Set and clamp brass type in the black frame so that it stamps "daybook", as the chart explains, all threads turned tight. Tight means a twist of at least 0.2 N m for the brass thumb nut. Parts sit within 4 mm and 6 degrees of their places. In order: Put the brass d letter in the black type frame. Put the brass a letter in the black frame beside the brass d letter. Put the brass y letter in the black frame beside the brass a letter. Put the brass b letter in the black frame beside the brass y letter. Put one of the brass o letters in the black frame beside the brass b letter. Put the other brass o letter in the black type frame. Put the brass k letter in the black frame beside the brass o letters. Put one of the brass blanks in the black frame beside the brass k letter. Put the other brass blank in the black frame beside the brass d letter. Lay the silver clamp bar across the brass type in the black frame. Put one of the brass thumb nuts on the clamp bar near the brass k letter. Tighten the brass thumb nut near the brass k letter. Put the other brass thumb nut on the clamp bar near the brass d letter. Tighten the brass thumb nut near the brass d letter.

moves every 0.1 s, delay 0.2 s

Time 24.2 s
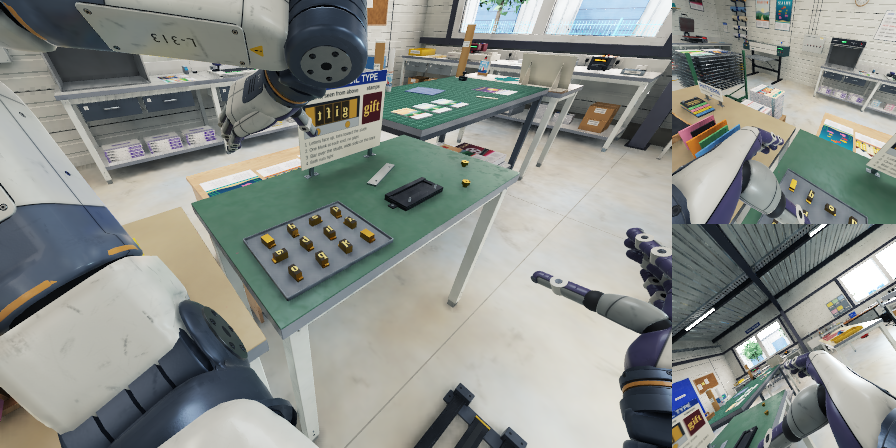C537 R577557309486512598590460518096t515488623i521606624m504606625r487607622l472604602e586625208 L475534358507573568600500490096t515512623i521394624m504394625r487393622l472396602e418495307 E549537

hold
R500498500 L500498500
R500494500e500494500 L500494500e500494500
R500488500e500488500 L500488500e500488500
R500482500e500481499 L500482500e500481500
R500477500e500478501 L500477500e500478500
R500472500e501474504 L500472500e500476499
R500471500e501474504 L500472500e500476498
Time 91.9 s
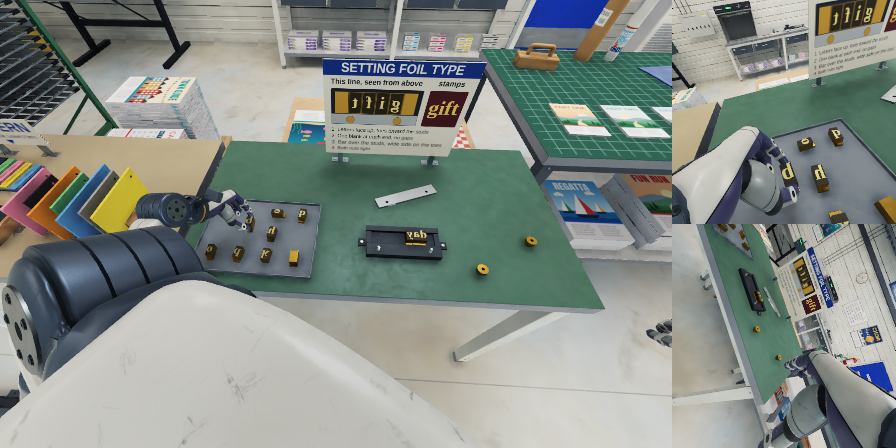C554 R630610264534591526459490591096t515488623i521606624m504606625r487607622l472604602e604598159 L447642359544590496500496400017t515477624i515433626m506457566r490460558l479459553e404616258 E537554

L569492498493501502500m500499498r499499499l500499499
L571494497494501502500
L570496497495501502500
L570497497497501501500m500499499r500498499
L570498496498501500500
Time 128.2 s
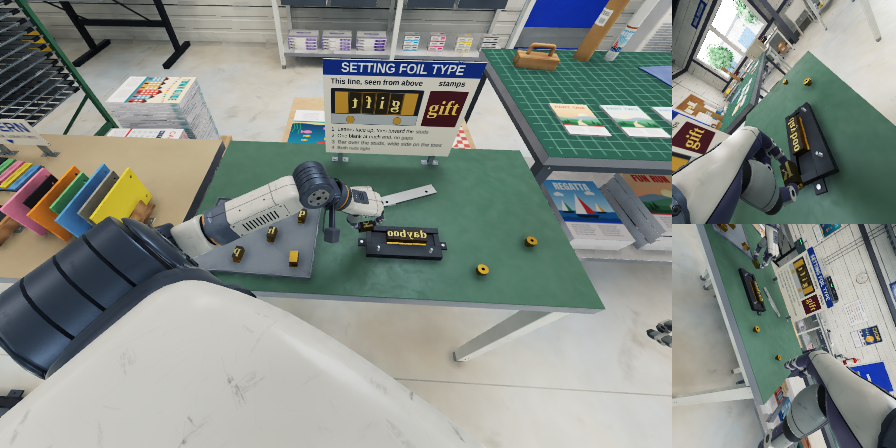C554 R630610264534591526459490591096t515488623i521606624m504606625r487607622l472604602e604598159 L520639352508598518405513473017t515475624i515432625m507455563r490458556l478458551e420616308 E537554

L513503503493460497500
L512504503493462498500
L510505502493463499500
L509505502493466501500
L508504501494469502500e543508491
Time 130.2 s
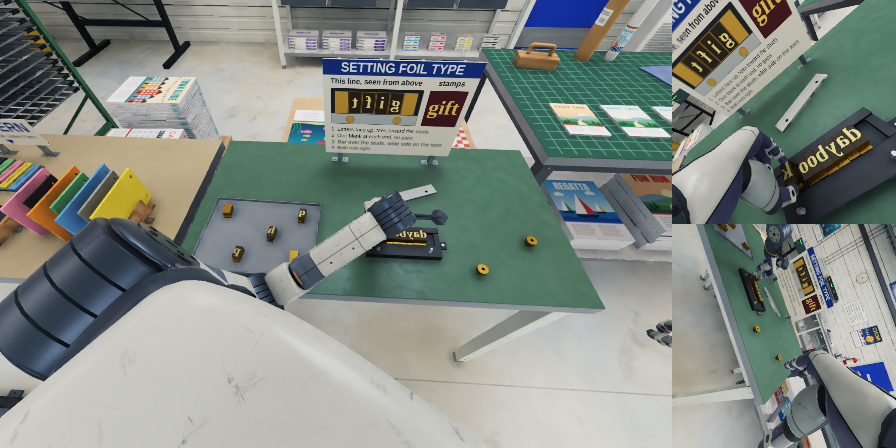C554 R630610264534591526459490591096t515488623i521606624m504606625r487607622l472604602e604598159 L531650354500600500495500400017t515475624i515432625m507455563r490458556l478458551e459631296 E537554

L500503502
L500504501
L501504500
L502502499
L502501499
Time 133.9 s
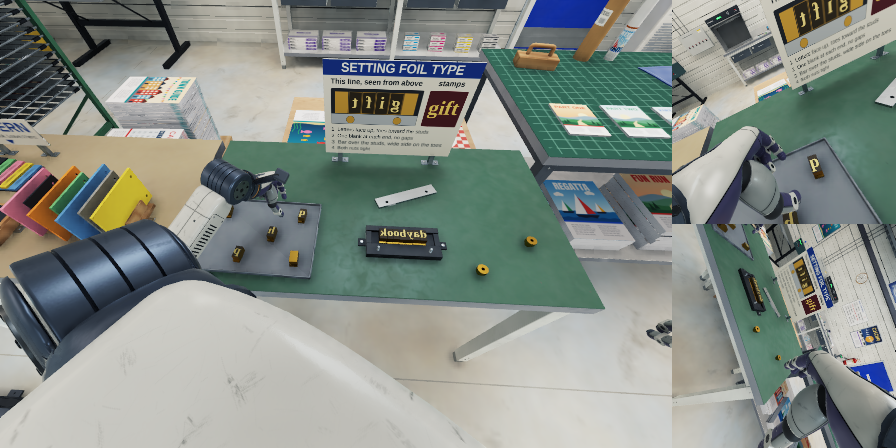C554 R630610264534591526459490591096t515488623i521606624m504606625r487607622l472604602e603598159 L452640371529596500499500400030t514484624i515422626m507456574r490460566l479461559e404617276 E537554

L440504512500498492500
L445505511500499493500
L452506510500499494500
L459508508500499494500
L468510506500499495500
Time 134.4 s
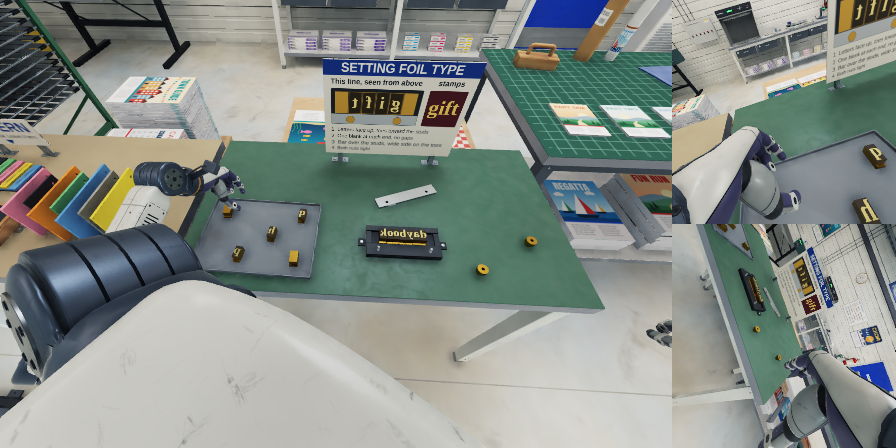C554 R630610264534591526459490591096t515488623i521606624m504606625r487607622l472604602e604598159 L425642377540591500501500400030t514484624i515422626m507456574r490460566l479461559e397611272 E537554

L477513505500499496500
L486513503500499497500
L494512501
L498508500
hold
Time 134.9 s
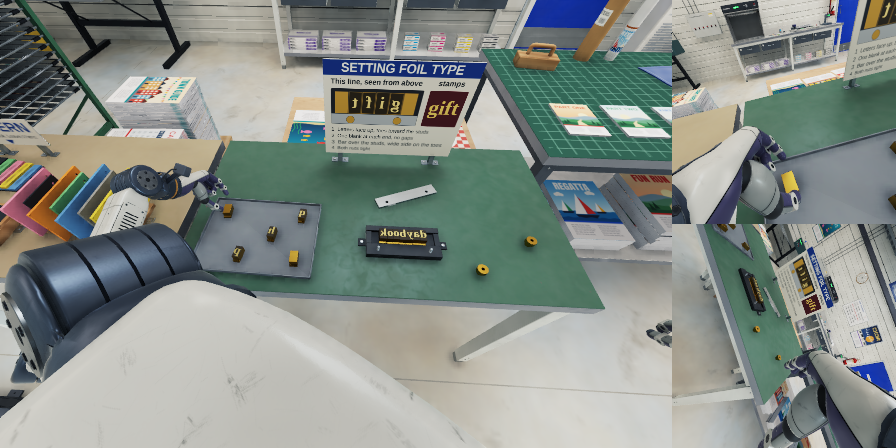C554 R630610264534591526459490591096t515488623i521606624m504606625r487607622l472604602e604598159 L417647379546589501502500400030t514484624i515422626m507456574r490460566l479461559e397611272 E537554

L500502500
hold
hold
hold
L501507501500501500500
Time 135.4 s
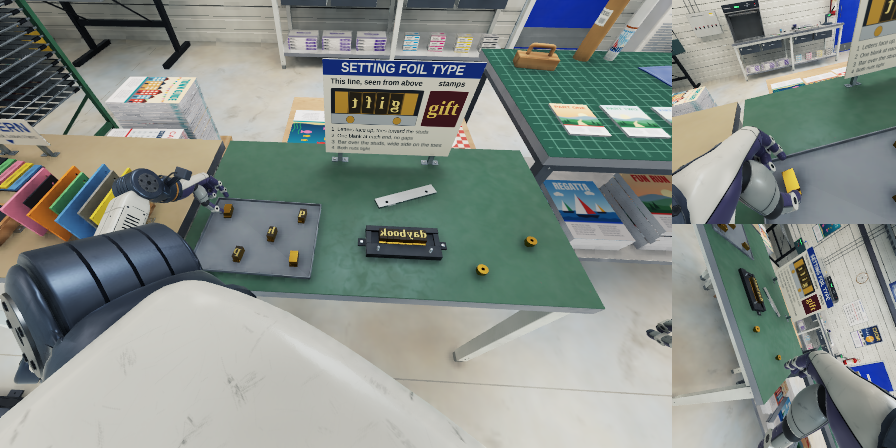C554 R630610264534591526459490591096t515488623i521606624m504606625r487607622l472604602e604598159 L416648379546589501502500400030t514484624i515422626m507456574r490460566l479461559e398611272 E537554

L501514501
L501517500
L500515500
L500510500
L500505500
hold
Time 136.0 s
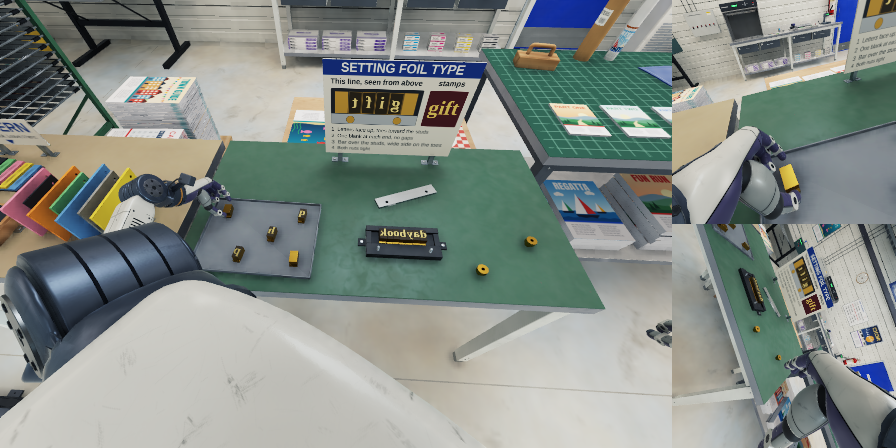C554 R630610264534591526459490591096t515488623i521606624m504606625r487607622l472604602e604598159 L417654379546589500501500400030t514484624i515422626m507456574r490460566l479461559e400613273 E537554

hold
Lt500495500i500506500
hold
Li500506500
Lt500496500i500507500
Lt500496500i500507500
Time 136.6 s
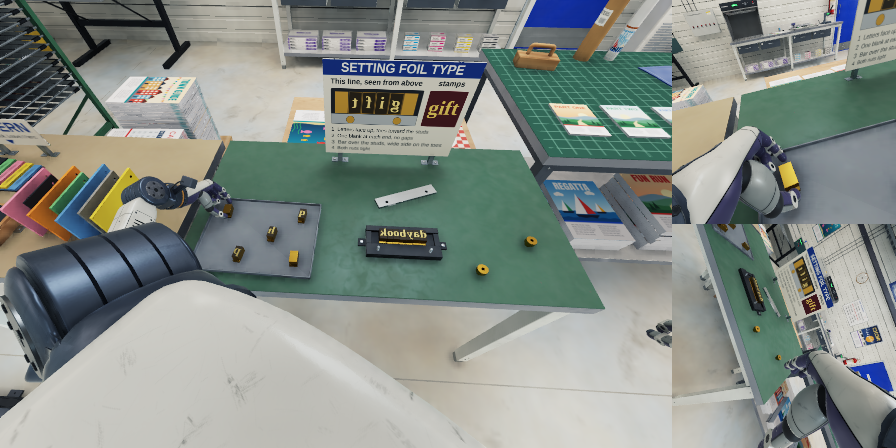C554 R630610264534591526459490591096t515488623i521606624m504606625r487607622l472604602e604598159 L417655379546589500501500400023t515480624i515427626m507456574r490460566l479461559e400613273 E537554

Li500507499
Lt501500500i500504499
Lt501489498i502513497m500500499r500500499l500500499
Lt502478494i504522493m500500497r500500497l501500497
Lt503470490i505528489
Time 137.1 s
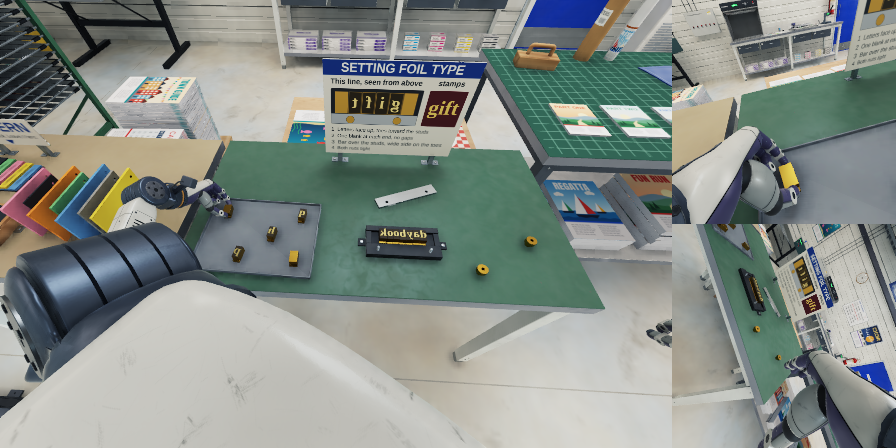C554 R630610264534591526459490591096t515488623i521606624m504606625r487607622l472604602e604598159 L417655379546589500501500400019t515479625i515433626m507456574r490460566l479461559e400613273 E537554

L500499500m500500497r500500497
L500493500i505528489m500500497r500500497l501500497
L501485500m500500497
L507476498m500500497r500500497
L515472496m500500497r500499497l500500498
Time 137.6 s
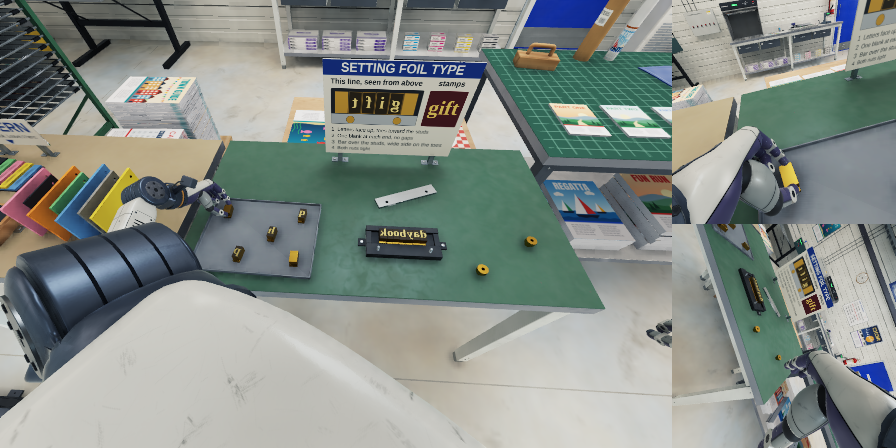C554 R630610264534591526459490591096t515488623i521606624m504606625r487607622l472604602e604598159 L417653379546589500501500400016t515476624i515434625m507456570r490460561l479461555e399612273 E537554

L530474494497500501500
L543479491495501501500m500500497l500499498
L556485489493501501500m500500497r499499498
L564489487492501501500
L568492487492501501500
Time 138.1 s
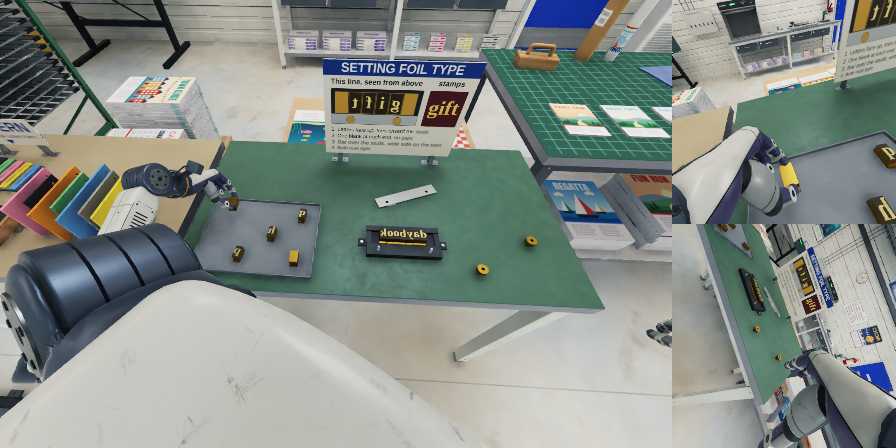C554 R630610264534591526459490591096t515488623i521606624m504606625r487607622l472604602e604598159 L433642375544589495500494400016t515476624i515434625m507456565r490459558l479460552e398611273 E537554

L568494486493501500500m500499499r500498499l500499499
L569495485495501500500
L568496485496502500500
L569497485
L569498485
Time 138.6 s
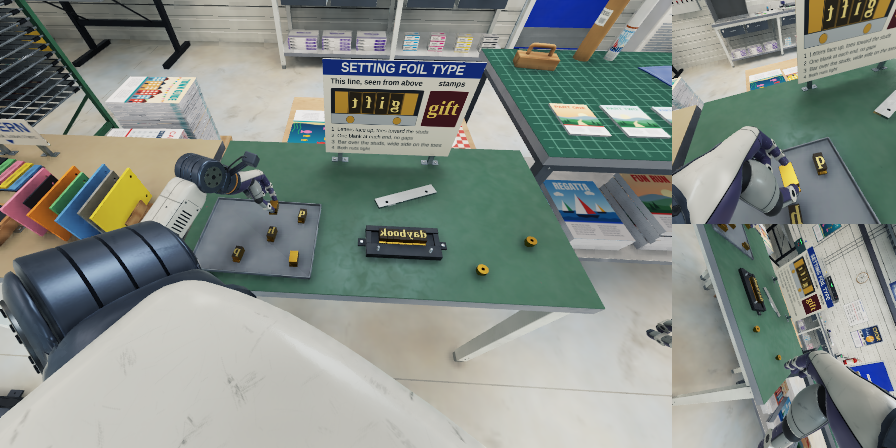C554 R630610264534591525459490591096t515488623i521606624m504606625r487607622l472604602e604598159 L462639369543589486499485401017t515476624i515434626m507455563r490457556l478459551e404615282 E537554

L568499485501501499500
L567500484502501499500
L564501485503502499500
L559502486505502499500
L553503487506501499500
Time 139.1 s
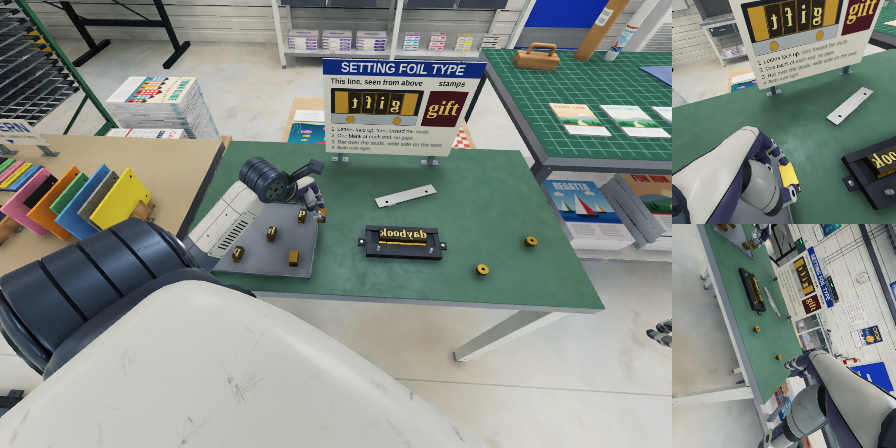C554 R630610264534591525459490591096t515488623i521606624m504606625r487607622l472604602e604598159 L498639361543589486497486401017t515476624i515434626m507455563r490457556l478459551e420624290 E537554

L548505487507501498500
L540508489507501498500
L533511491507501498500
L523514494505501499500
L514516496504500499500
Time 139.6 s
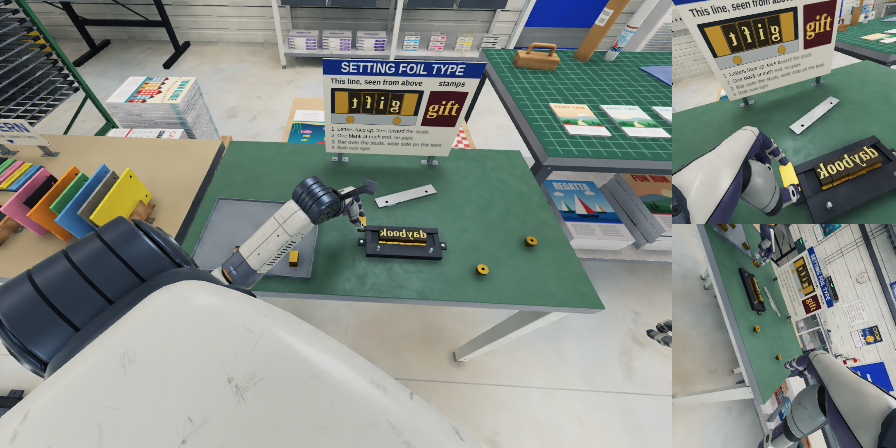C554 R630610264534591525459490591096t515488623i521606624m504606625r487607622l472604602e603598159 L519642356545589494495495400017t515476624i515434625m507455563r490457556l478459551e434630288 E537554

L506514498
L501511499
L500506500
hold
L500500500
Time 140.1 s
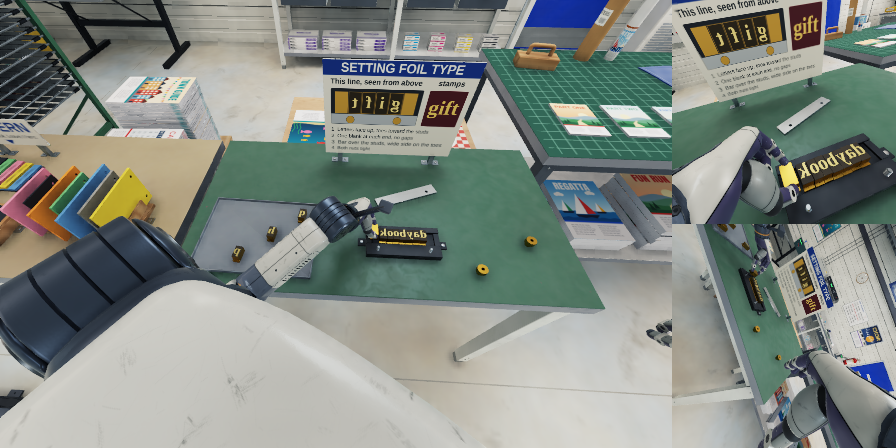C554 R630610264534591526459490591096t515488623i521606624m504606625r487607622l472604602e604598159 L524648355545589498495500400017t515476624i515434625m507455563r490457556l478459551e436631285 E537554

hold
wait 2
L501504500
L502508500500501500500
L502507501
L503503502
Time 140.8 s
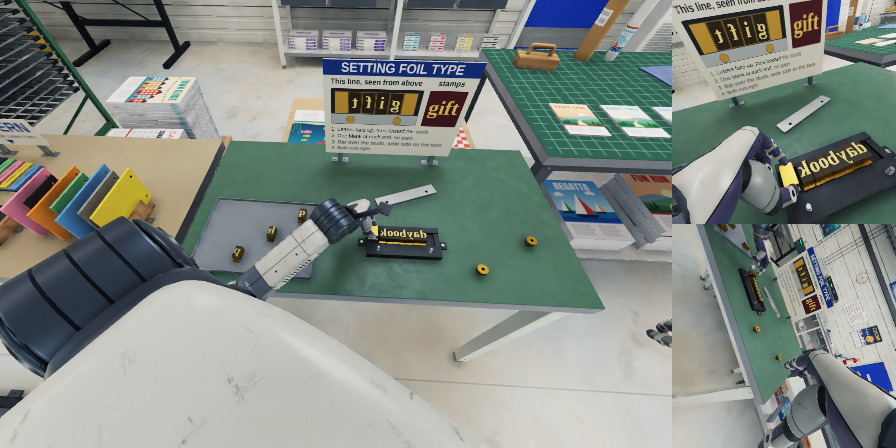C554 R630610264534591526459490591096t515488623i521606624m504606625r487607622l472604602e604598159 L525650355546589498495500400017t515476624i515434625m507455563r490457556l478459551e436631284 E537554

L505500502
L506500500
L505500500
L502501500
L501503500
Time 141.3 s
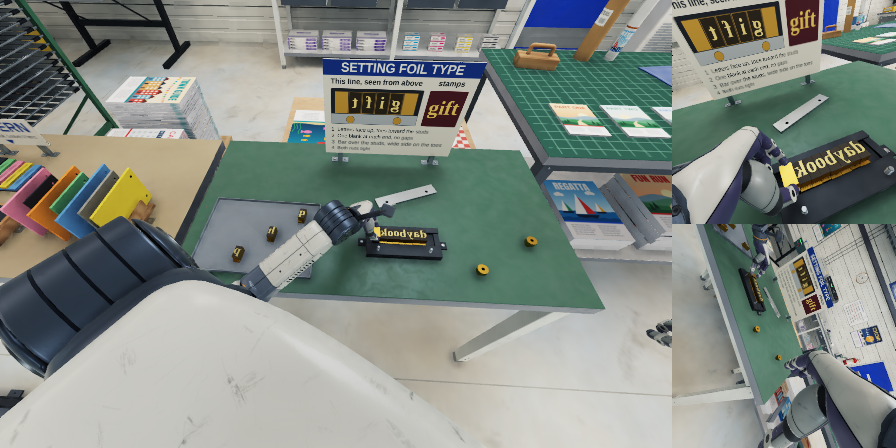C554 R630610264534591526459490591096t515488623i521606624m504606625r487607622l472604602e604598159 L526651355545589497494500400017t515476624i515434625m507455563r490457556l478459551e438632285 E537554

L500505500
L500505500
L499503500
hold
hold
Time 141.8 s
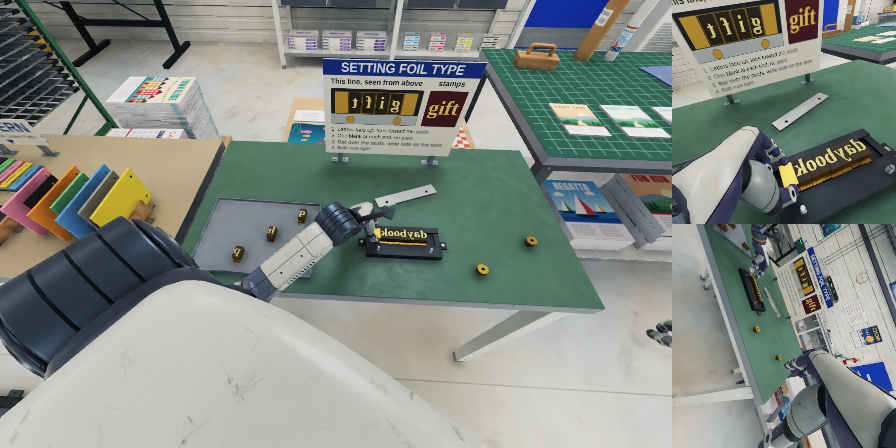C554 R630610264534591526459490591096t515488623i521606624m504606625r487607622l472604602e604598159 L526652355546589497494500400017t515476624i515434625m507455563r490457556l478459551e438632284 E537554

L499500500
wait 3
Lt501485497i502515496
Lt499500500i500501500
Lt500502500i500498500
Lt500504500i500496500
